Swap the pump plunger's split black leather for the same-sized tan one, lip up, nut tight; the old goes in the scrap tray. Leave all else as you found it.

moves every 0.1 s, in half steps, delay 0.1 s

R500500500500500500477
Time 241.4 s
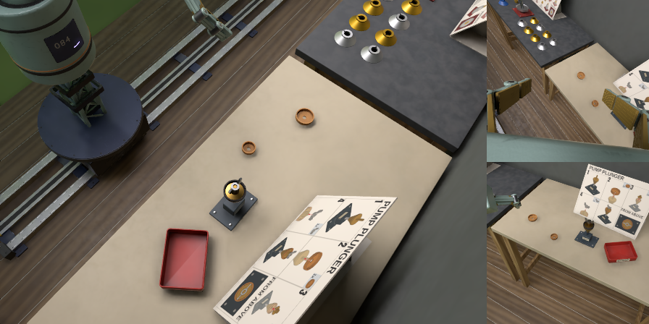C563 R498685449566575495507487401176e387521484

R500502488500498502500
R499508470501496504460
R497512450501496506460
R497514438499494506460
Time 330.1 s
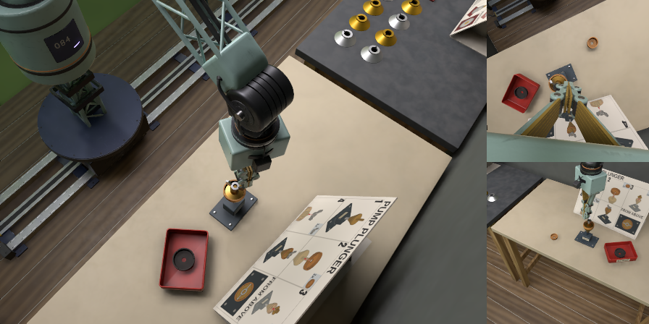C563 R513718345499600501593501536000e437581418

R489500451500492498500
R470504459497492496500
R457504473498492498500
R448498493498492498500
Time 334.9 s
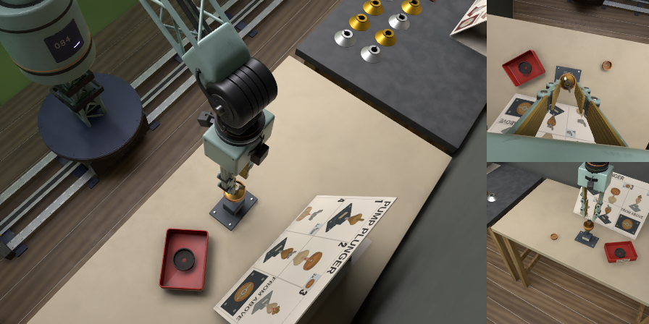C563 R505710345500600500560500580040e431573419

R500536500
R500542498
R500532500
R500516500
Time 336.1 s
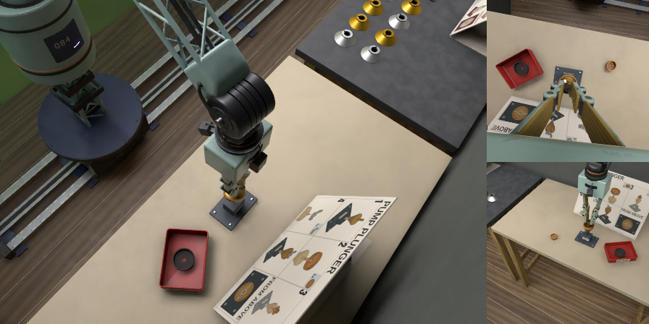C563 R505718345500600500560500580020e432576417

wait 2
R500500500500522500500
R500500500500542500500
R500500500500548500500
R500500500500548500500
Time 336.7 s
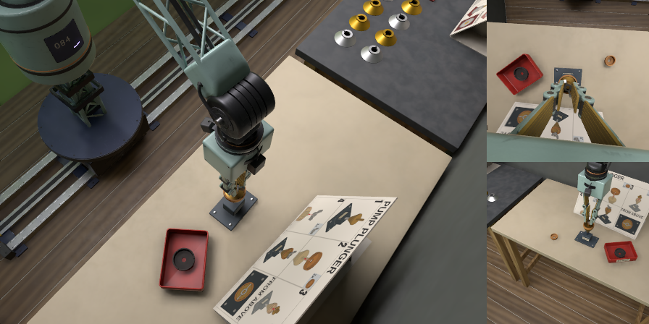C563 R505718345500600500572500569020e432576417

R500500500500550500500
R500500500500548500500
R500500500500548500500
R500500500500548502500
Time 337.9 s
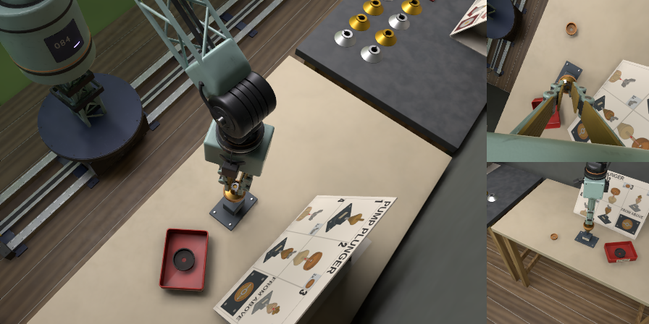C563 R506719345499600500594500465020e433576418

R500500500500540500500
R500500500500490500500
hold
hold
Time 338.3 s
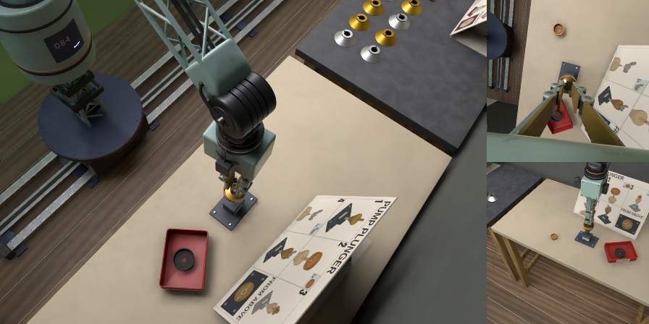C563 R505719345500600500587500451020e433576418

hold
hold
R500500500500498500525
hold
hold
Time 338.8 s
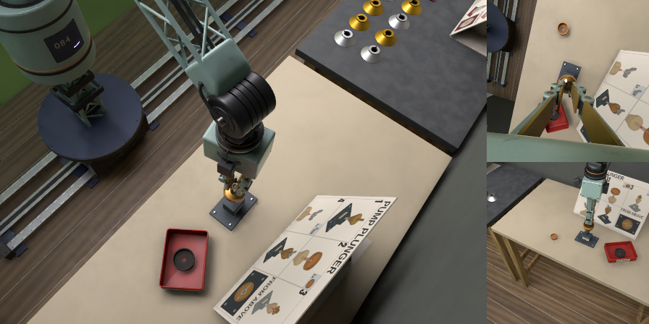C563 R505719345500600500589500454029e433576418

hold
hold
hold
R500492500500500500503
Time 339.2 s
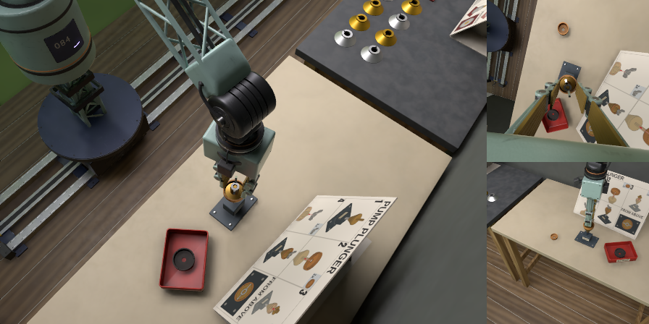C563 R506719345500600500589500454045e433576418

R498472502497500496500
R493454507492500491509
R476450523487500486500
R464458537483500483510
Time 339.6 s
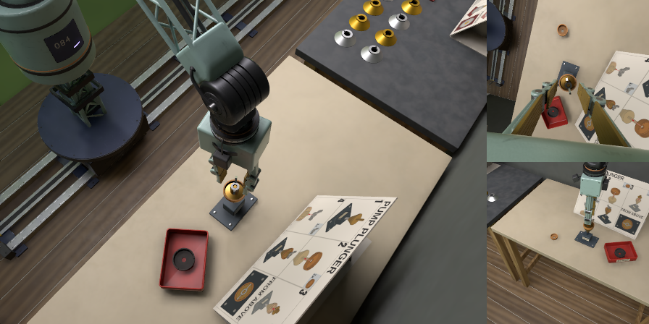C563 R504712346504600496589495455057e430571420

R453462547480500481500
R446464552480500479500
R443468555480500479503
R443468555482500481500
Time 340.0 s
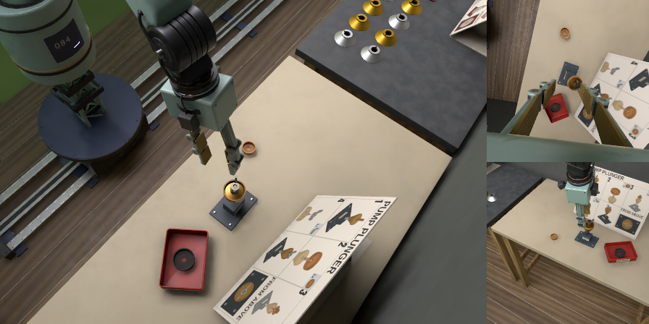C563 R494704356520596480586474457069e415550435

R452474549485500482500
R458480540487500486500
R470486528492500491500
R486494513
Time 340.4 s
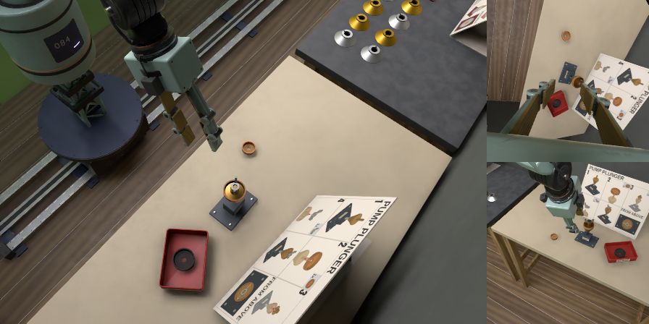C563 R484699367533589468581456462070e401536448

R498500500
hold
hold
hold
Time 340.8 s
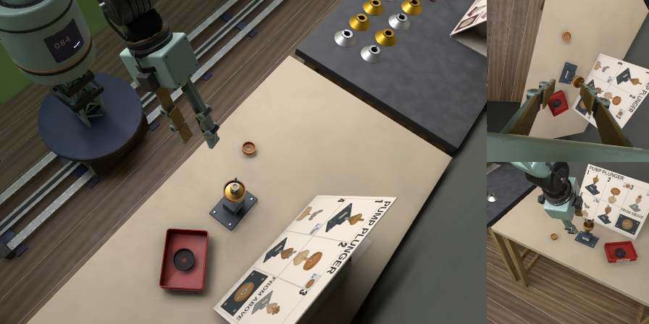C563 R483698367533589468581456462070e400535450

hold
hold
hold
hold
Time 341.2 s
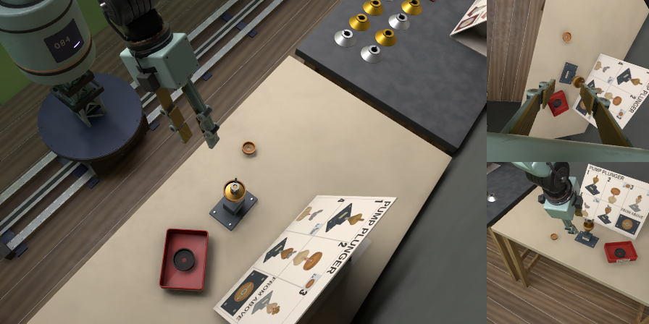C563 R483698367532589468581457462070e400535450

hold
hold
hold
hold
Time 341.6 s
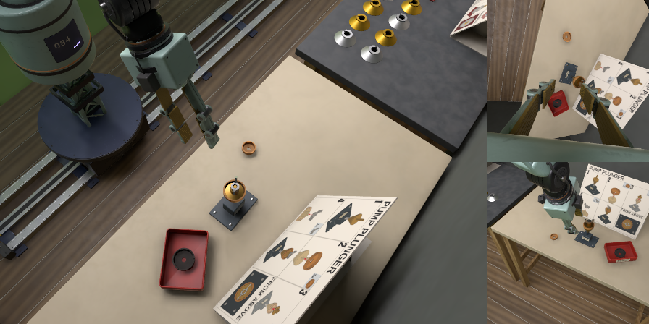C563 R483698367532589468581457462070e400535450

done
